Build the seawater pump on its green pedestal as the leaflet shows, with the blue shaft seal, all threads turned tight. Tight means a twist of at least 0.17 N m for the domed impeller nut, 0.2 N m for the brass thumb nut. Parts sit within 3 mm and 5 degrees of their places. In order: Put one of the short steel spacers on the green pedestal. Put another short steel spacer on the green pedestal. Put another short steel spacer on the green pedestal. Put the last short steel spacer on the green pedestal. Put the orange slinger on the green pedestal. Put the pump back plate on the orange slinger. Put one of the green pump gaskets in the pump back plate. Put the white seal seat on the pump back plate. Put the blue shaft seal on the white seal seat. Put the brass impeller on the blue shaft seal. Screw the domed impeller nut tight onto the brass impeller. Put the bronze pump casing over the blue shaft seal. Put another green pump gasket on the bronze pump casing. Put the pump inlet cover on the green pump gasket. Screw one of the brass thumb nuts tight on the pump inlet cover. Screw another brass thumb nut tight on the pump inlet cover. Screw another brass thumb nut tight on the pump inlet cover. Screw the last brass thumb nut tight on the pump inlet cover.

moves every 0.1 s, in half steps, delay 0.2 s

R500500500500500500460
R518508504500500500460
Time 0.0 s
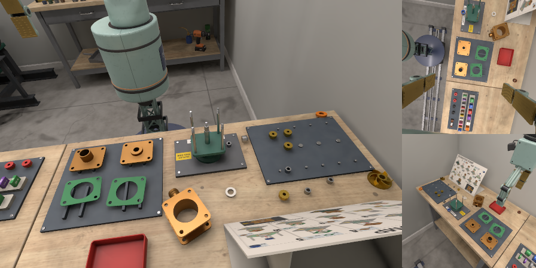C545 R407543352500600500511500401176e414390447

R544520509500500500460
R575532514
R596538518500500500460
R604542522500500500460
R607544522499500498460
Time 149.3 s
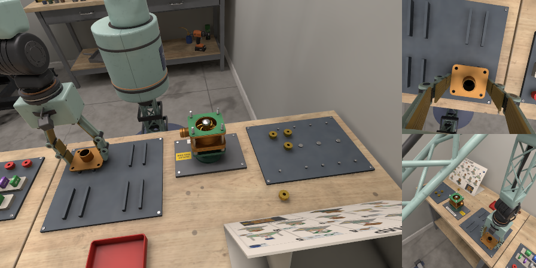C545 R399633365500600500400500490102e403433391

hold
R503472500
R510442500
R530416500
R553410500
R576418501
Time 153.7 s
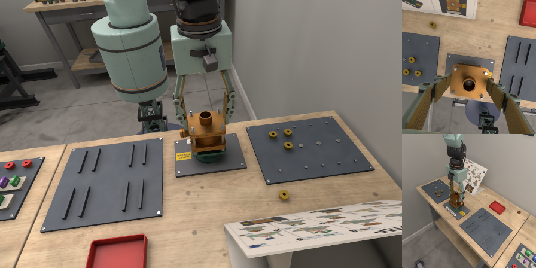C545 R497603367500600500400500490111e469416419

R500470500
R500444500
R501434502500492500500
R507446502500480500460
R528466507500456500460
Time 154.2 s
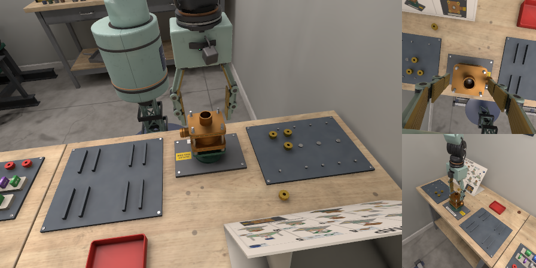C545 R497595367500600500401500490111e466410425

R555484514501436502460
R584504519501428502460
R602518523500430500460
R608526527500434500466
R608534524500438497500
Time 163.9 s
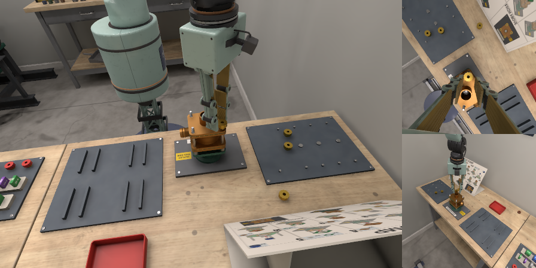C545 R506597360500600500443500418033e473418419

R494500525
R463500538
R455500524
R470498500
R505500474
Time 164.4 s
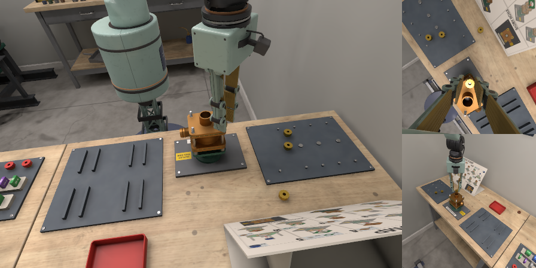C545 R506597362500600499443499418033e472416421

R538502464
R545502474
R530502497
R493500528
R464498535
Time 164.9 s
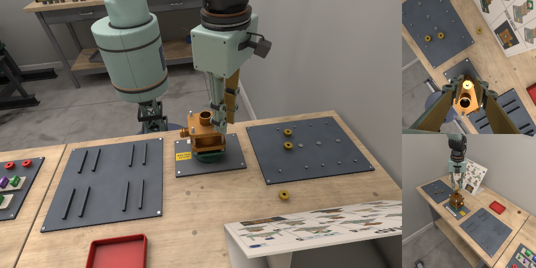C545 R510597358499600501443501418032e475419419

R455500524
R470498500
R505500474
R538502464
R547500472
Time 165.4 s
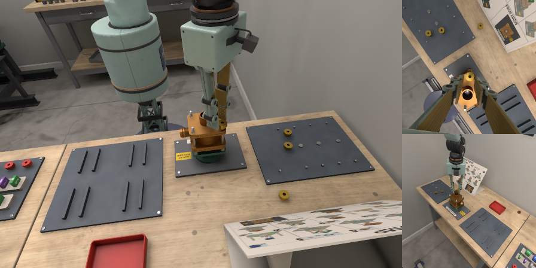C545 R504597361500600499443500418033e472416420

R530500497
R492500526
R464500535
R455500524
R470500500
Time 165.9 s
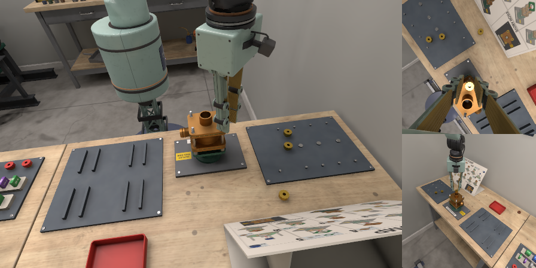C545 R509597360499600500443499418033e474416421

R507500472
R538502464
R545500474
R529502498
R494500525
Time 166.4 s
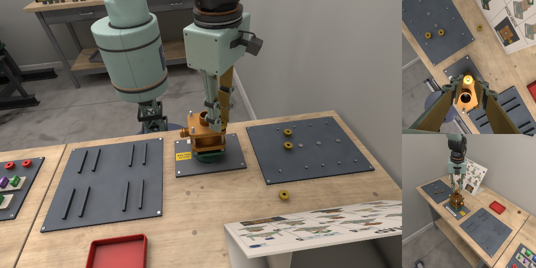C545 R510597358500600501443500418032e474418419

R465500536
R455500524
R470500500
R507500472
R538500464
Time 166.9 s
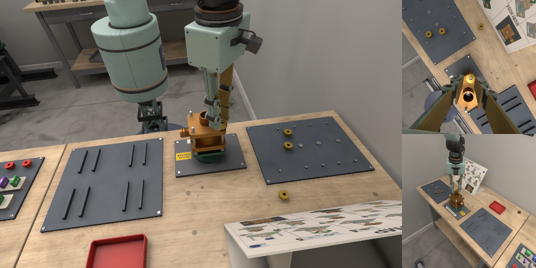C545 R504597362500600499443499418032e471415421

R545500474
R529500498
R495500526
R464500535
R455500524
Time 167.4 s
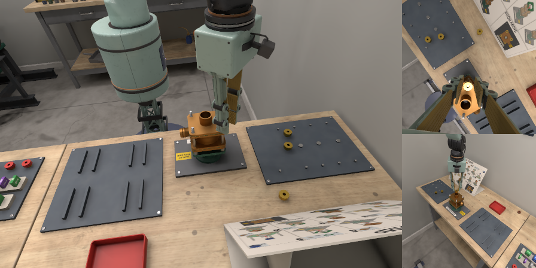C545 R510597359499600500443500418033e475418420

R470498500
R505500474
R538502464
R545502474
R530502497
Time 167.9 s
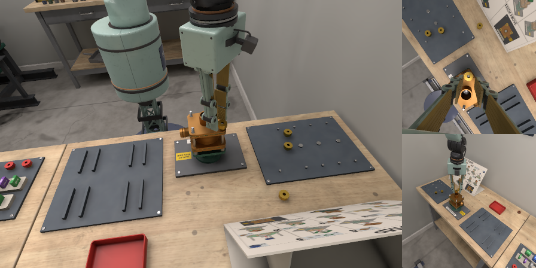C545 R506597360501600500443500418033e473417420

R494500525
R465498536
R455500524
R470498500
R507500472
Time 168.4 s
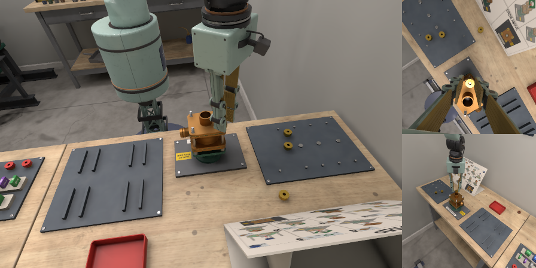C545 R505597362500600499443499418032e472416421

R538502464
R545500474
R529500498
R492500526
R465500536
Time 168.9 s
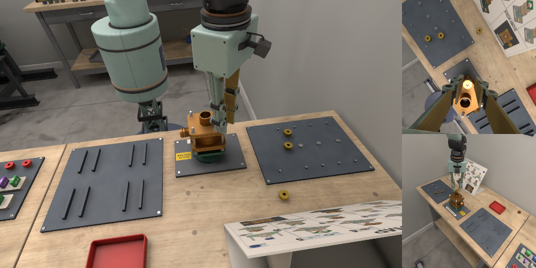C545 R511597358500600501443500418032e475419419

R455500524
R468500501
R486500488
hold
hold
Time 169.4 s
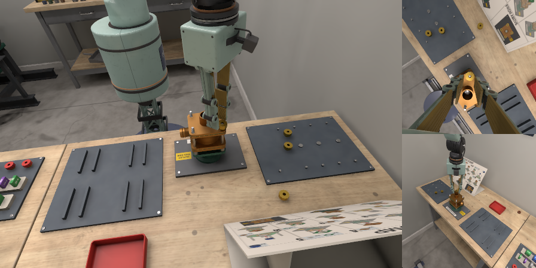C545 R504597361500600499443500418033e471416421

R523500478
R544500465
R545500476
R524500502
R487500530
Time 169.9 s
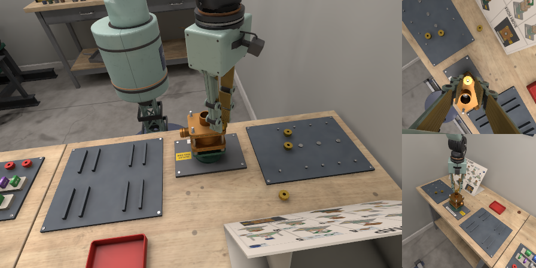C545 R509597358500600501443501418033e475419419

R461500534
R457500520
R478500494
R514502469
R538500467
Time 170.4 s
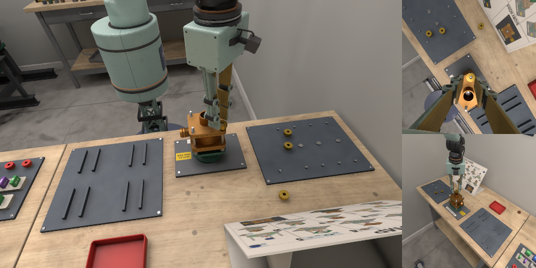C545 R504597362500600499443499418032e471416421

R527500482
R500500507
R488500517
hold
hold
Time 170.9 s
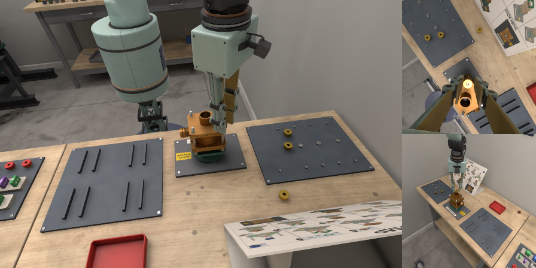C545 R508597360500600500443500418032e473417420

R500498500500500500482
hold
hold
hold
hold
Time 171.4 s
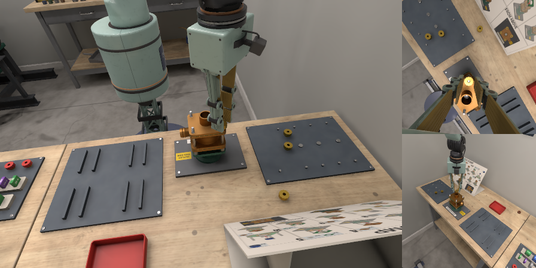C545 R508597360500600500443500418026e473417420

hold
R500500500500506500500
R500502500500534500500
R500502500500566500500
R500504500500582500500
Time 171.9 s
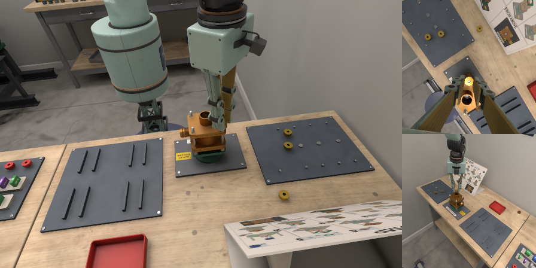C545 R508597360500600500431500428024e473417420

R499504498500584500500
R499506498500586500500
R499506498500588500500
R500506500500588500500
R500504500500588500500
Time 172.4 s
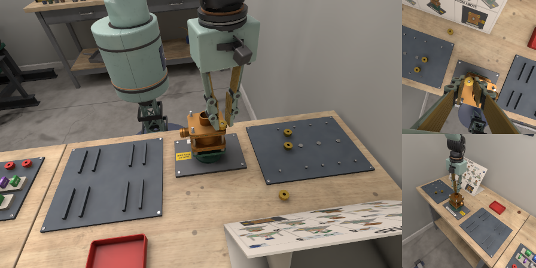C545 R508597360500600500400500495027e473417420

R500504500500586500500
R500504500500586500500
R500502500500576500500
R500502500500546500500
hold
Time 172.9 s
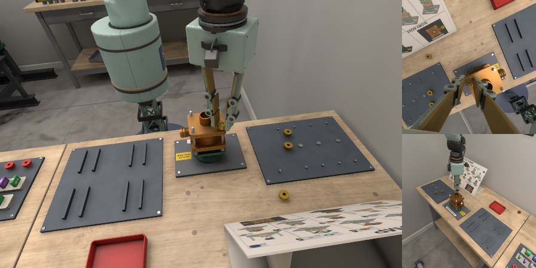C545 R508598360500600500421500561026e474417420

hold
R500502500500536500500
R500502500500570500500
R500502500500584500500
R500502500499584498500
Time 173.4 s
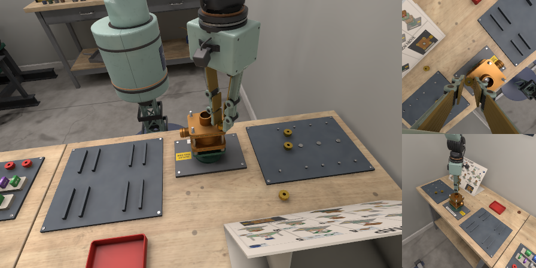C545 R508598360499600500446500584025e474418420

R500500500499582498507
R500500500500562500500
R500500500500530500500
hold
R500500500500502500500
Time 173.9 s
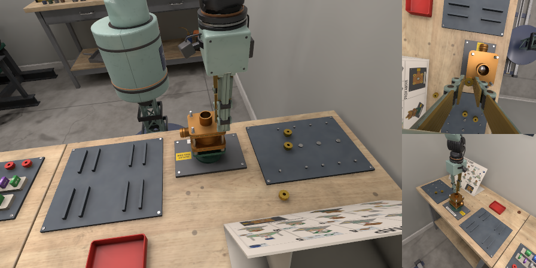C545 R508598360500600500493500600032e474417420

R500486500
R500462500
R503452500500492500500
R510464500500482500512
R527490502502474499500
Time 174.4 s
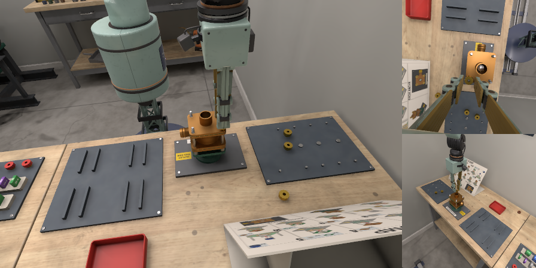C545 R508591360500600499491501600032e472414423

R548508507500466500500
R570526510500464500500
R587542512501464502500
R594552512500466500500
R595556514499466498500
